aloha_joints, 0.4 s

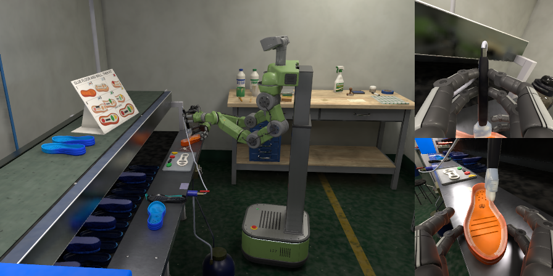R joints 15 -2 49 48 101 -101 38, 606 -96 31, 36 87 -35, 92 -39 0, 103, tips 18 -57 146, 18 62 147, -18 47 147, -18 -45 147. L joints -21 -24 65 72 11 -33 110, 655 -27 200, 92 -37 -8, -35 -91 24, 9, tips 18 11 145, 18 -14 146, -18 -14 146, -18 13 145. Torso joints 582. Base. Camera -49 2258 869, 22 -92 -33, -97 -23 -1
[-0.365, -0.411, 1.133, 1.262, 0.189, -0.570, 1.914, 0.07, 0.018, 0.011, 0.145, 0.018, -0.014, 0.146, -0.018, -0.014, 0.146, -0.018, 0.013, 0.145, 0.260, -0.035, 0.853, 0.833, 1.755, -1.770, 0.669, 0.82, 0.018, -0.057, 0.146, 0.018, 0.062, 0.147, -0.018, 0.047, 0.147, -0.018, -0.045, 0.147, 0.582, 0.000, 0.000, 0.000]

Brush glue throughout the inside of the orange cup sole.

[-0.366, -0.411, 1.138, 1.264, 0.188, -0.577, 1.920, 0.00, 0.018, -0.010, 0.133, 0.018, 0.021, 0.125, -0.018, 0.019, 0.127, -0.018, -0.019, 0.127, 0.259, -0.035, 0.853, 0.833, 1.754, -1.770, 0.669, 0.82, 0.018, -0.057, 0.146, 0.018, 0.062, 0.147, -0.018, 0.045, 0.147, -0.018, -0.043, 0.147, 0.582, 0.000, 0.000, 0.000]
